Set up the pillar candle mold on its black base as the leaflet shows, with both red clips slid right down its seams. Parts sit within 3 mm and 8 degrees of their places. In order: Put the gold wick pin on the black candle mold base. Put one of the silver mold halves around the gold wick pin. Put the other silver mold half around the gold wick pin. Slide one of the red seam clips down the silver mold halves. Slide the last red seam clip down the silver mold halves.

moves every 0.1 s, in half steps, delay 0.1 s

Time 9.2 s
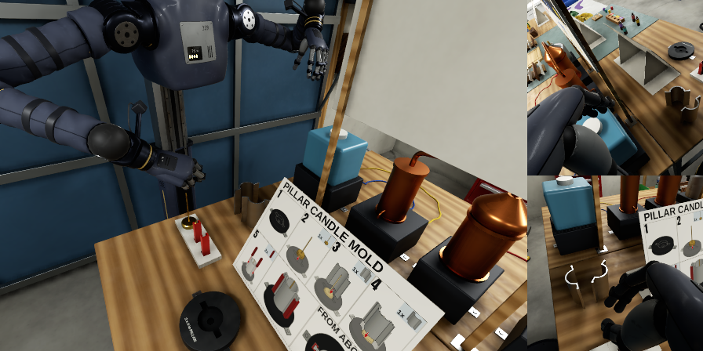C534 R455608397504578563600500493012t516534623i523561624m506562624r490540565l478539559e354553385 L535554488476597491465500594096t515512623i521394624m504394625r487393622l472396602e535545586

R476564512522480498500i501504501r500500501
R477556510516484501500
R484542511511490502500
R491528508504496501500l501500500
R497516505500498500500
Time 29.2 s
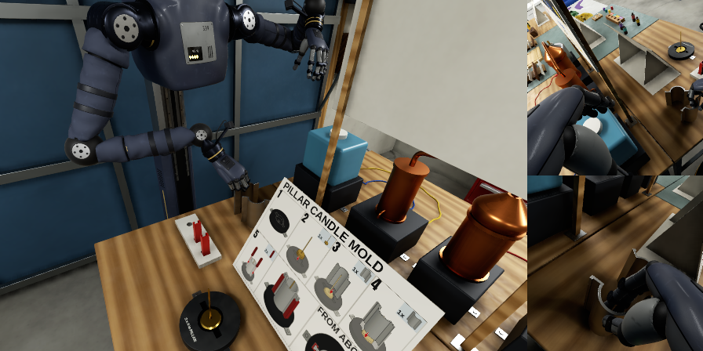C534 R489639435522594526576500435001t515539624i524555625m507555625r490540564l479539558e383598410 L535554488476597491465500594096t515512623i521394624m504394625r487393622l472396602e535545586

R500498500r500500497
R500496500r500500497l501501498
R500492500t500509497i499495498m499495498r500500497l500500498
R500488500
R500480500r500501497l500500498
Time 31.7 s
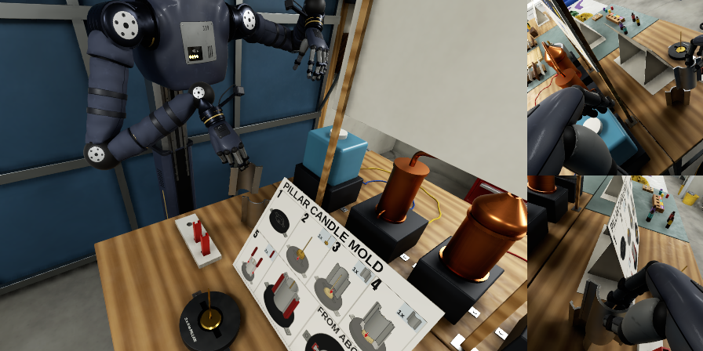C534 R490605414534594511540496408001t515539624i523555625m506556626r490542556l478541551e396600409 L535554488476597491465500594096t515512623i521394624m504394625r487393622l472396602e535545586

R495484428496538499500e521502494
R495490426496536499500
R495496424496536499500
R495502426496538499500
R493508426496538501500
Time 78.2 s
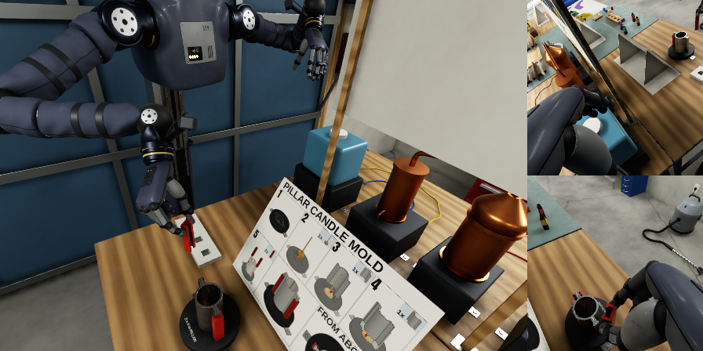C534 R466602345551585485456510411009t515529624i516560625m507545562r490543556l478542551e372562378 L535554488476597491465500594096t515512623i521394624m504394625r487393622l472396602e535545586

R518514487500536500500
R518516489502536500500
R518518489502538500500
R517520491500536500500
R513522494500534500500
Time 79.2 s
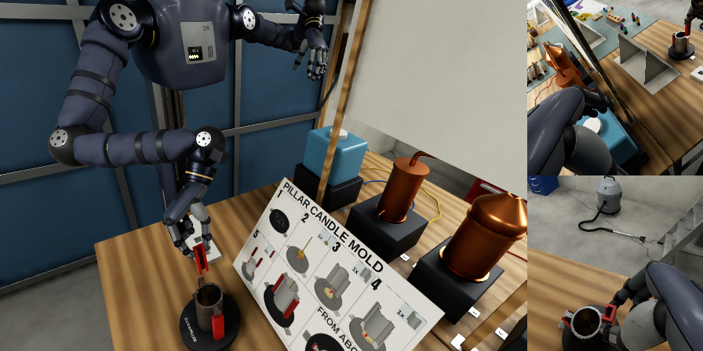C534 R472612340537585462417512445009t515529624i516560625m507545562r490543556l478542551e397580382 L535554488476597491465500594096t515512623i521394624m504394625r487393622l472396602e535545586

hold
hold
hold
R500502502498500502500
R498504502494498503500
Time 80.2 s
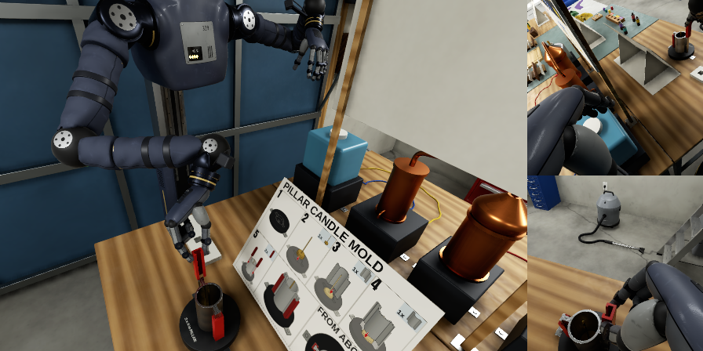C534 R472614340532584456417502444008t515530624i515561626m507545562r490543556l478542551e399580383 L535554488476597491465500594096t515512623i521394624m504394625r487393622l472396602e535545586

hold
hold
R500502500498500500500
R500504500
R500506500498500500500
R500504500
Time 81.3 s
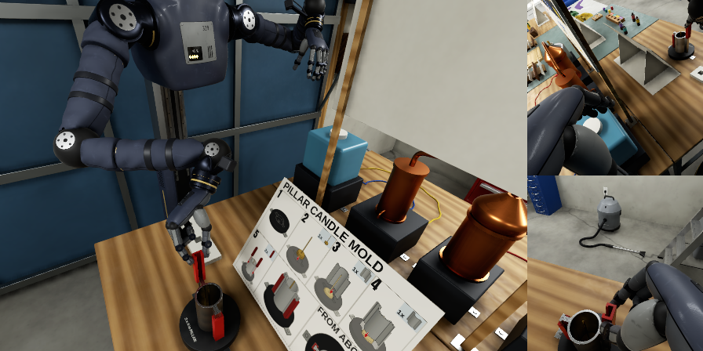C534 R472616340531583454417500444008t515530624i515561626m507545562r490543556l478542551e399581383 L535554488476597491465500594096t515512623i521394624m504394625r487393622l472396602e535545586

R500504498
R500504498
R500506500
R500508502
R498510502
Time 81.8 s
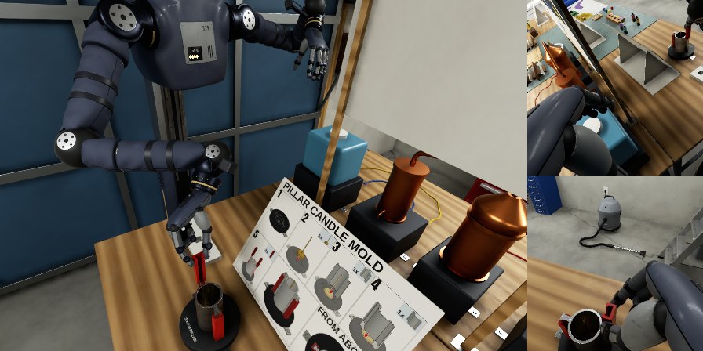C534 R472617340531583454417500444008t515530624i515561626m507545562r490543556l478542551e399581384 L535554488476597491465500594096t515512623i521394624m504394625r487393622l472396602e535545586

hold
R500502500
hold
hold
R500510500
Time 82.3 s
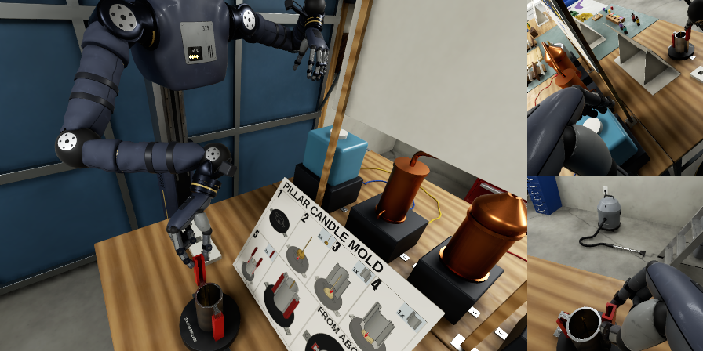C534 R472619340531583454417500444008t515530624i515561626m507545562r490543556l478542551e399582384 L535554488476597491465500594096t515512623i521394624m504394625r487393622l472396602e535545586

R500522500
R500536500
R500548500
R500554502e504510509
R498554500
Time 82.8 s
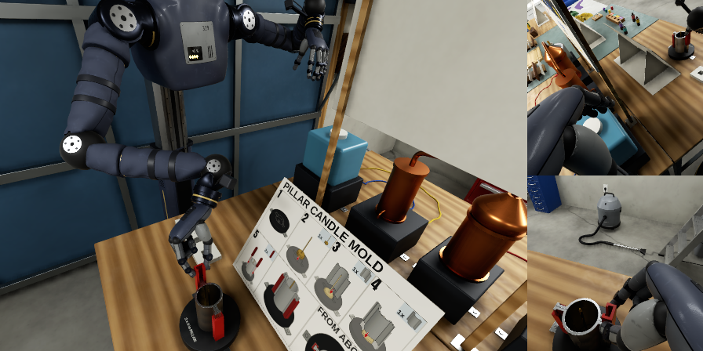C534 R472628340531583454417500444008t515530624i515561626m507545562r490543556l478542551e399584386 L535554488476597491465500594096t515512623i521394624m504394625r487393622l472396602e535545586

R500548500
R500542502
R498532500
R498522500
R500514500
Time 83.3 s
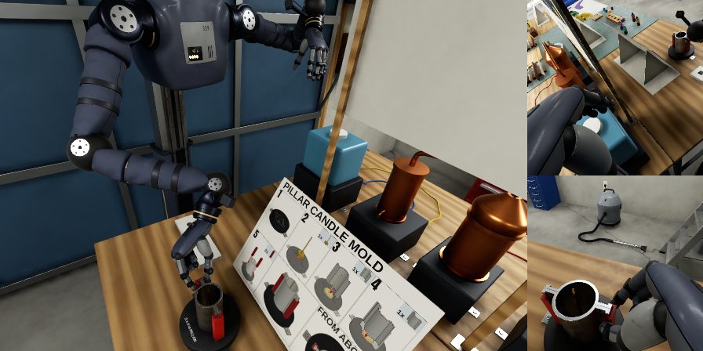C534 R472639340531583454417500444008t515530624i515561626m507545562r490543556l478542551e400587389 L535554488476597491465500594096t515512623i521394624m504394625r487393622l472396602e535545586

R500508500
R500504500
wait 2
Rt500504499i501495499
Rt499500500i500499500
Rt500498500i500501500
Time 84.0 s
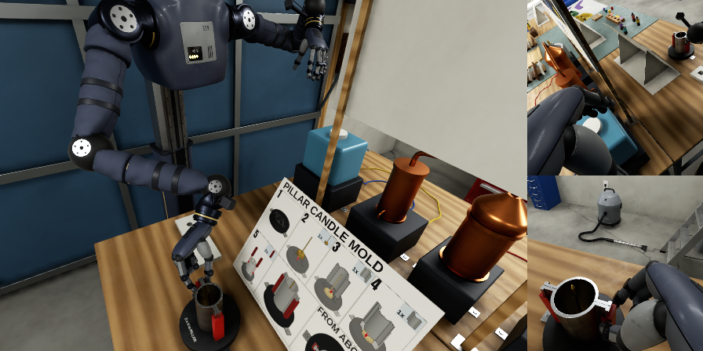C534 R472640340532583453417500444009t516530624i515562626m507545562r490543556l478542551e401587389 L535554488476597491465500594096t515512623i521394624m504394625r487393622l472396602e535545586

Rt500497500i499503500
Rt500496500i499504500
Rt500493500i500509500m500500502r500499502l500499501
Rt500495500i500507499m500497504r500498506l501497503
Rt500498500m500500505r500499504l500499504
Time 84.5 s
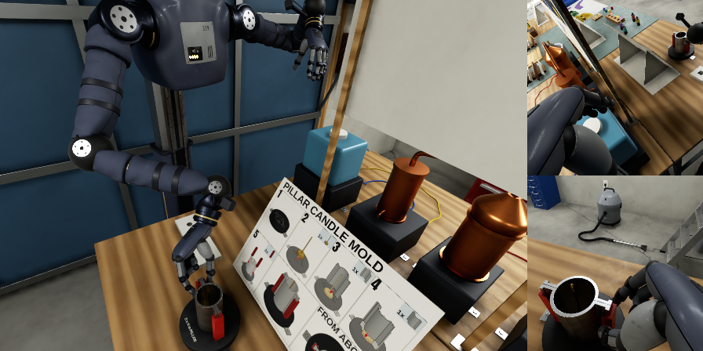C534 R472641340531583454417500444020t515522624i515570626m507544564r490542558l478541552e401587390 L535554488476597491465500594096t515512623i521394624m504394625r487393622l472396602e535545586

Rm500500506r500497504l500499503
Rm500500506r500499505l501499506
Rm499500506
Rm500499503
Rm500500502r500500502l500500501
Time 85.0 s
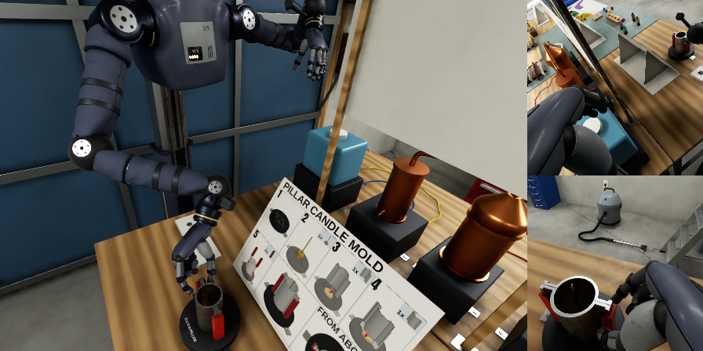C534 R472641340531583454417500444020t515523624i515572625m507543573r490540566l479539559e401587390 L535554488476597491465500594096t515512623i521394624m504394625r487393622l472396602e535545586

Rr500500501
hold
R500494500
R500482500
R498464498
R495444497e490482479
R484436489t500491500i500508500e479474475
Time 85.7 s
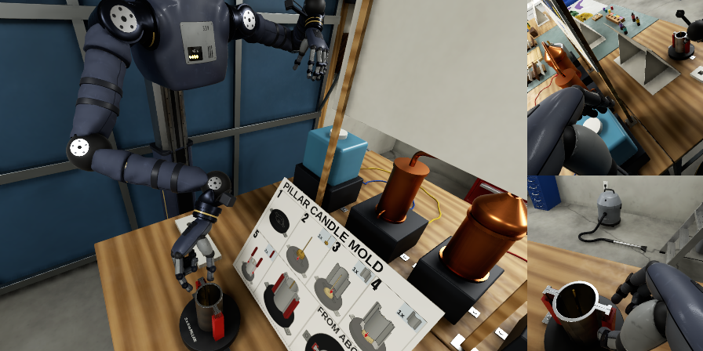C534 R472637340532583454417500444020t515523624i515572625m507543574r490540566l479539559e400587389 L535554488476597491465500594096t515512623i521394624m504394625r487393622l472396602e535545586

R465442476t500485500i500514500e466472478
R441456466e444466480
R419468457m500500501e425458481
R407472456e416450482
R404472462e414444487
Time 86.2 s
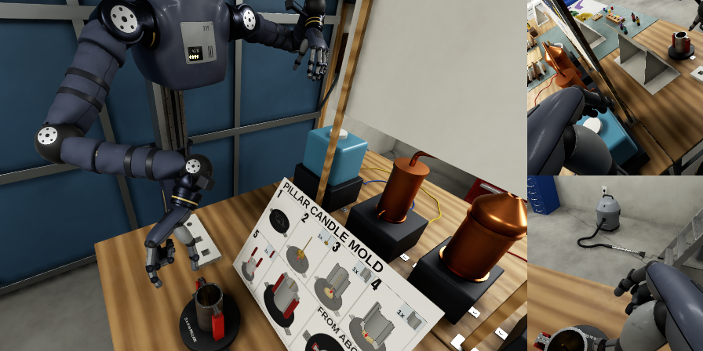C534 R459623333531583454417500444041t515509624i515585625m507543574r490540566l479539559e387578383 L535554488476597491465500594096t515512623i521394624m504394625r487393622l472396602e535545586

R413474469e423442491
R431478476e440446494
R451484484
R468490491
R483496495
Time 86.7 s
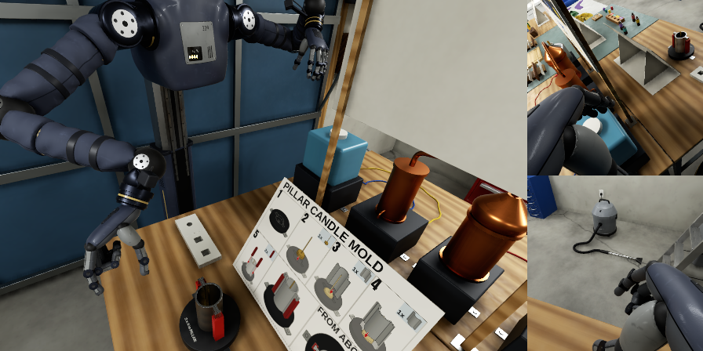C534 R438616325532583454417500444042t515508624i515586625m507543575r490540566l479539559e368563380 L535554488476597491465500594096t515512623i521394624m504394625r487393622l472396602e535545586

R493498497
hold
R500500500
hold
hold
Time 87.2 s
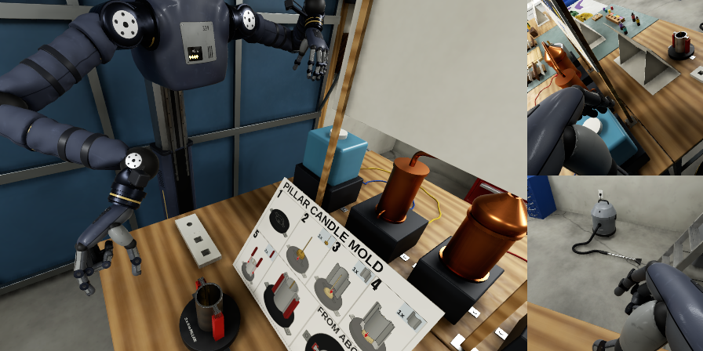C534 R436616324532583454417500444042t515508624i515586625m507543575r490540566l479539559e366561380 L535554488476597491465500594096t515512623i521394624m504394625r487393622l472396602e535545586

hold
hold
hold
hold
hold
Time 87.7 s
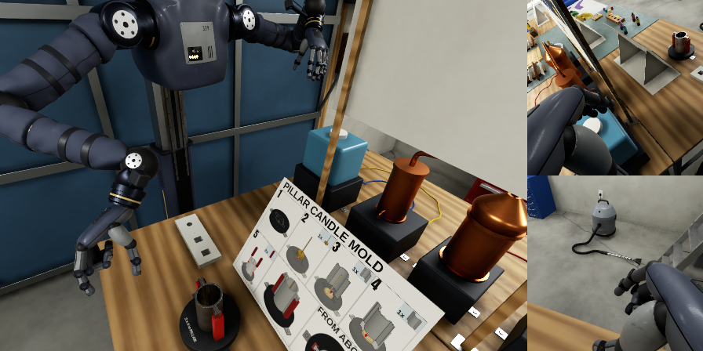C534 R436616324531583454417500444042t515508624i515586625m507543575r490540566l479539559e366561380 L535554488476597491465500594096t515512623i521394624m504394625r487393622l472396602e535545586

done
